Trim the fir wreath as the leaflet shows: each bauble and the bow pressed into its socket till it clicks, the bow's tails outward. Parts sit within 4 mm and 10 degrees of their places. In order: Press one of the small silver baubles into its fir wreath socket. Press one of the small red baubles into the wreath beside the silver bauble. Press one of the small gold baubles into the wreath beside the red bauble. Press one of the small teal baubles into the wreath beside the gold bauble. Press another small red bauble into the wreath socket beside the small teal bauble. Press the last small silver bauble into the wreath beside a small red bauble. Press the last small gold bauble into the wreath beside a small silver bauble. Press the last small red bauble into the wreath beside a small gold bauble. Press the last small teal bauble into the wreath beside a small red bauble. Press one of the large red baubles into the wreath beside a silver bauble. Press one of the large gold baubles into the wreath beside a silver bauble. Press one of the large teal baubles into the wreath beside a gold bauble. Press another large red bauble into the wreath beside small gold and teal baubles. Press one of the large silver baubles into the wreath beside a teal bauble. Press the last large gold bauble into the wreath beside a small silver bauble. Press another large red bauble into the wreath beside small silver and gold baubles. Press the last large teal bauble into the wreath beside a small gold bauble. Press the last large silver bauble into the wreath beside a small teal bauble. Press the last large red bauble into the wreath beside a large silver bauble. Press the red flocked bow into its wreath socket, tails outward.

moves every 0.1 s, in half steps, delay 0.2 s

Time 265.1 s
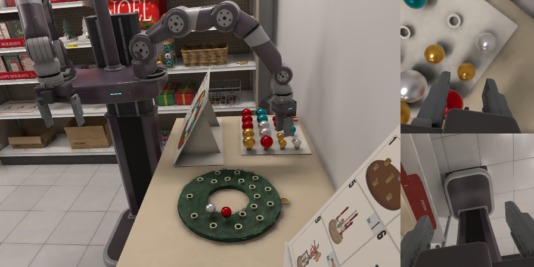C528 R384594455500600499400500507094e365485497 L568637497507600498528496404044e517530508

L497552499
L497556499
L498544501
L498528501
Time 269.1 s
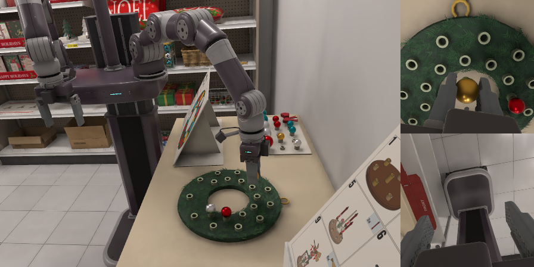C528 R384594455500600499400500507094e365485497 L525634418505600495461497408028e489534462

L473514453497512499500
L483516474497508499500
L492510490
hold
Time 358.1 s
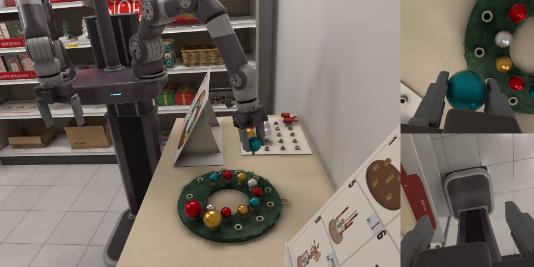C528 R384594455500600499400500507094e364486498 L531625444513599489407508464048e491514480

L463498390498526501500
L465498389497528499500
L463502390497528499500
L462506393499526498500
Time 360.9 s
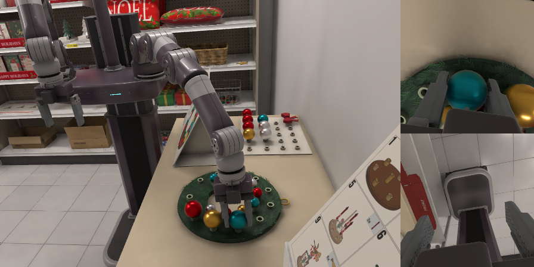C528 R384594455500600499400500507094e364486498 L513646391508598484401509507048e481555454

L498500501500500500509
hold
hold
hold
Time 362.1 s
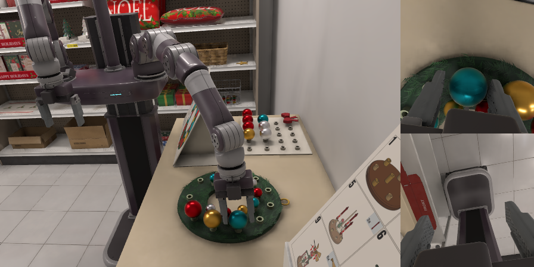C528 R384594455500600499400500507094e364486498 L515638394509598484400509503057e481547454

L534460581500466504500
L535472589500462504500
L533482590499460503500
L532488591499460503500
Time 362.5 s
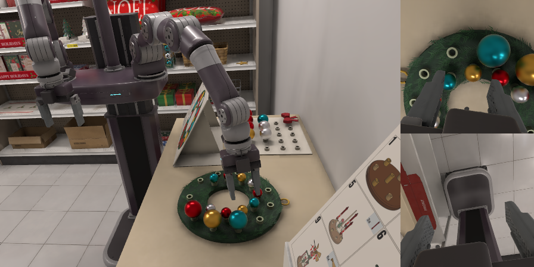C528 R384594455500600499400500507094e364486498 L521631408510598484402507481057e485531462

L532490591499462503500
L530494591499462503500
L528496592499460503504
L528498592499460503500
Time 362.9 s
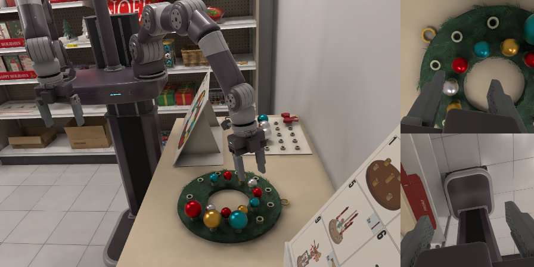C528 R384594455500600499400500507094e364486498 L529629429512598486413504452057e490522471

L525498591497462503500
L523500592497462503500
L522498593498462501500
L520498593498460501500
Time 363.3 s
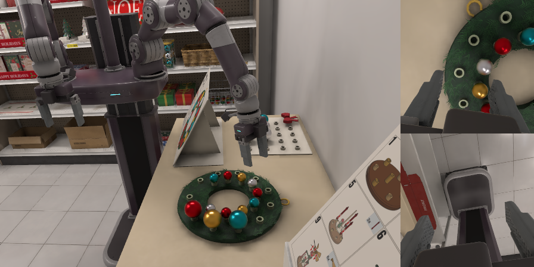C528 R384594455500600499400500507094e364486498 L535629447514598487429501429061e494518480

L517498592499460503500
L517498592499462503500
L517498592498462501500
L513500594498460501500
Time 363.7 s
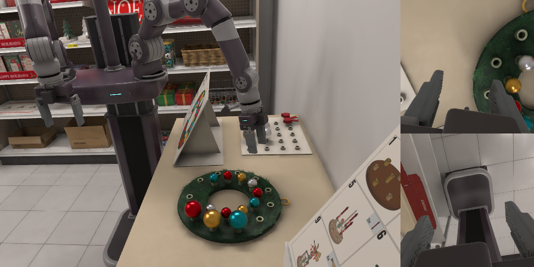C528 R384594455500600499400500507094e364486498 L538629464516598489448499414061e497514490

Re500502500 L512500594498460501500e520488546
L512498594500462500500
L510498595500462500500
L508500596498462501500
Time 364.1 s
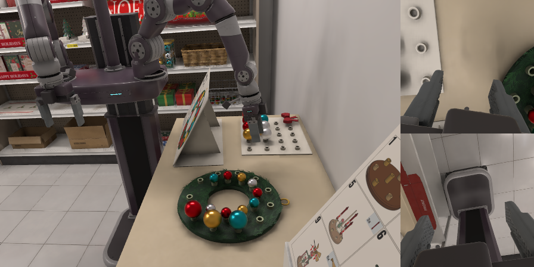C528 R384594455500600499400500507094e364486498 L541629483518598492474497403061e501512500

L507498594498462501500
L503498595498460501500
L503500595500460500500
L501500596499462498500
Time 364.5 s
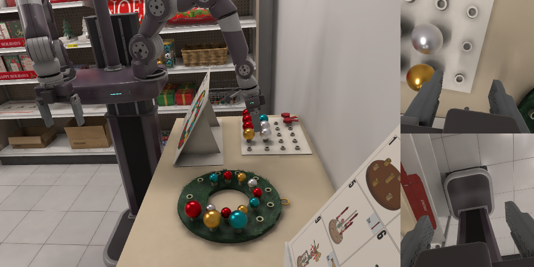C528 R384594455500600499400500507094e364486498 L543630502519598495502494400061e503510511

L500500597499462498500
L498500598498462501500
L496504598498462501500
L494506599499460498500
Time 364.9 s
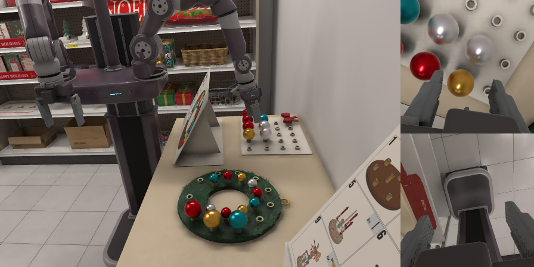C528 R384594455500600499400500507094e364486498 L543630522520598499529493405061e503510523

L491508598499462498500
L491512592500464500500
L491516581500468500500
L492520561500476500500
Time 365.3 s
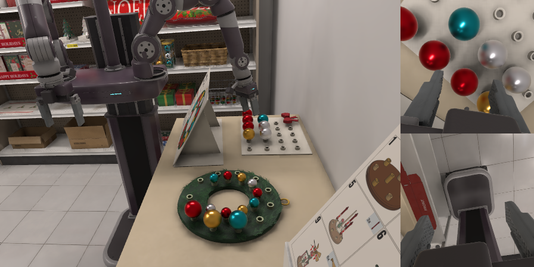C528 R384594455500600499400500507094e364486498 L542632543520598504556491418061e503512535

L495520541499486498500
L495514519
L497504508500498500500
hold
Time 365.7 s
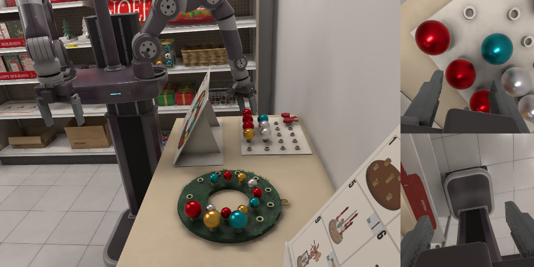C528 R384594455500600499400500507094e364486498 L542636550520598505563491423061e504515540

hold
L498516501
L498534501
L497548499
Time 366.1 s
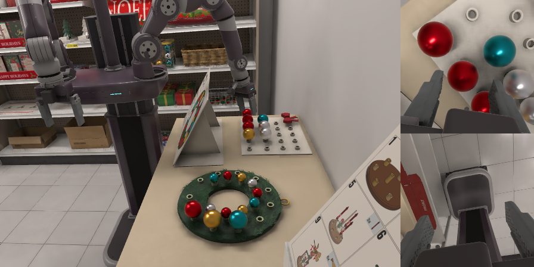C528 R384594455500600499400500507094e364486498 L541638550519598505564491423061e505516541

Re500498500 L497550499e504550500
L497540499
L497524499
L497510499
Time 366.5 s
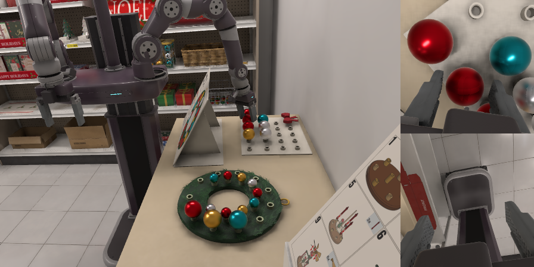C528 R385594455500600499400500507094e364486498 L542647550519598505564491423061e506526541

hold
L498498501
L498498501499500498460
L498498501499500498460
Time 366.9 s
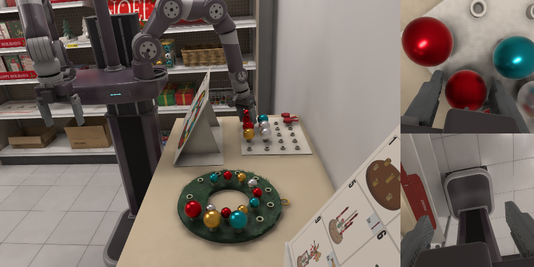C528 R384594455500600499400500507094e364486498 L541649550520598505564491423061e506527541

L498498501500500500460
L498498501500500500490
L497498499500500500490
L497498499500500500490
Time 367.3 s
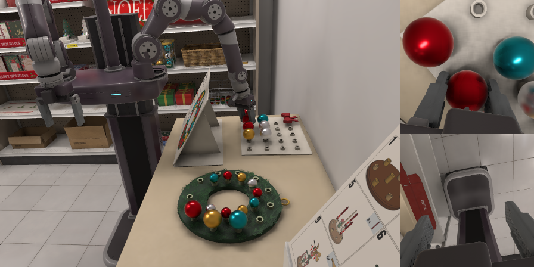C528 R384594455500600499400500507094e364486498 L541649550520598505564491423048e505528541

hold
hold
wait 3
L498482501
Re500502500 L499462498e504464499
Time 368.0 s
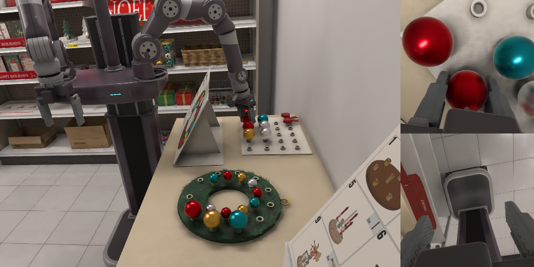C528 R384594455500600499400500507094e364486498 L541649550520598505564491423048e505528541

Re500504500 L501440487500502500500e503442492
L502428471500506500500
L507426446500514500500
L509436419498520501500
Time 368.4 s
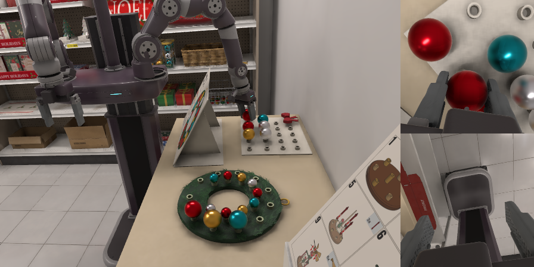C528 R384594455500600499400500507094e364487498 L542640548520598505563491423048e505517539

L508452400498522501500
L506466390498524501500
L506476386498526501500
L504484385498528501500
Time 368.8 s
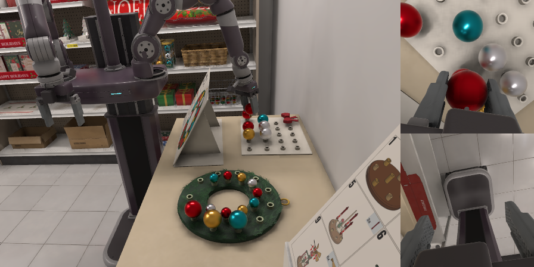C528 R384594455500600499400500507094e364487498 L543627529521598501550490414048e502508527

L501490383497528499500
L497496383497528499500
L493498384496528501500
L490498383496528501500
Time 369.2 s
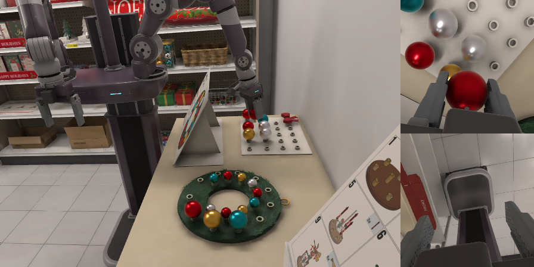C528 R384594455500600499400500507094e364487498 L544625508521598497534490407048e501507513

L490498383497526499500
L489498384497526499500
L487498385498528501500
L485498386498528501500
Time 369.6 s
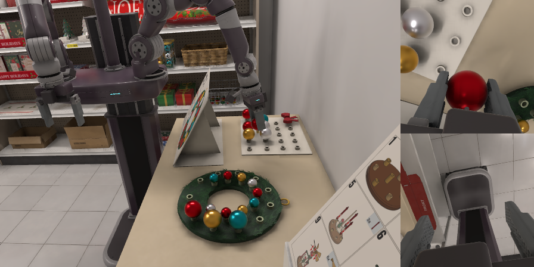C528 R384594455500600499400500507094e364487498 L543625484520598493516490402048e499509500

L483498386497528499500
L481498387497526499500
L480498385498528501500
L481498387498528501500
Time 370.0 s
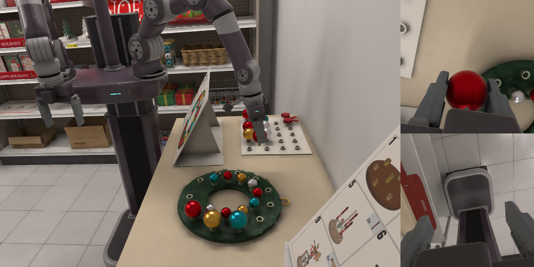C528 R384594455500600499400500507094e364487498 L539625458518598489494489401048e496512487

L481498387498528501500
L479498388499526498500
L477500388499526498500
L477502388499528498500
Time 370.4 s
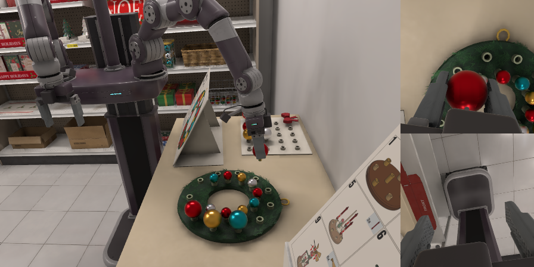C528 R384594455500600499400500507094e364487498 L536625434515598486475490404048e493518476

L479504388497528499500
L480506390499526498500
L483512402499524498500
L484518416499520498500
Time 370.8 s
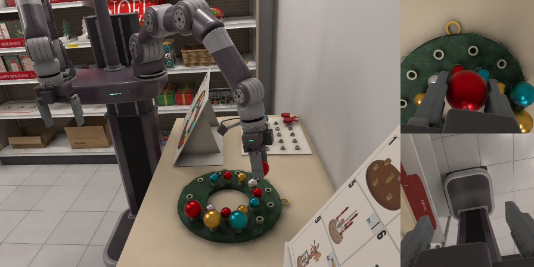C528 R384594455500600499400500507094e364486498 L531626411513598484457491410048e489529465

L489524444497514499500
L493526471497508499500
L496516491
hold
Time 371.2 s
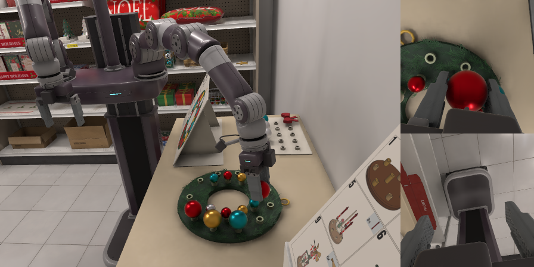C528 R384594455500600499400500507094e364486499 L529630398512598483448492415048e488542459

hold
hold
L499514503
L498530505
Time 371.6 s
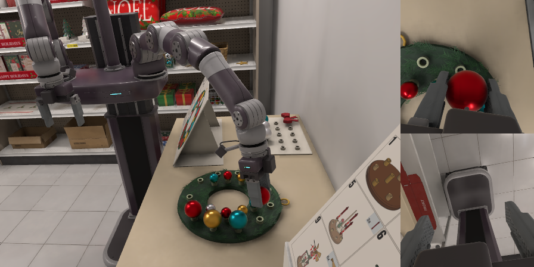C528 R384594455500600499400500507094e364486498 L529632398512598482448491415048e488543459

L498538505
L497534503
L497530503
L497524503
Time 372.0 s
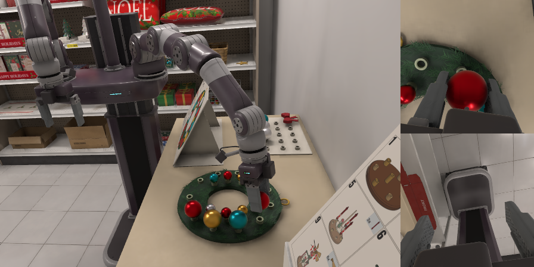C528 R384594455500600499400500507094e364486498 L529638398512598483448491415048e488549458

L499518503
L499516503
L498514501
L498512501
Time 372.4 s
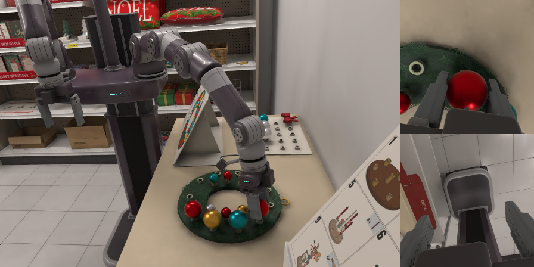C528 R384594455500600499400500507094e364486498 L529644398512598483448491415048e488553458

L498506501
hold
hold
L496500501500500500514
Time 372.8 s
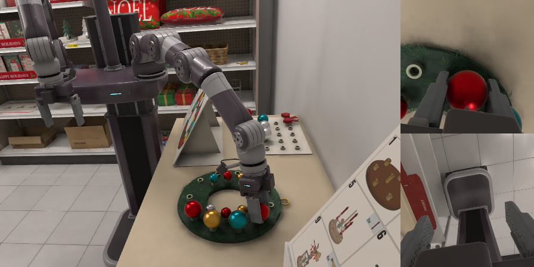C528 R384594455500600499400500507094e364486498 L529646398512598483448491415048e488556458

L496500501500500500509
hold
hold
L499494503
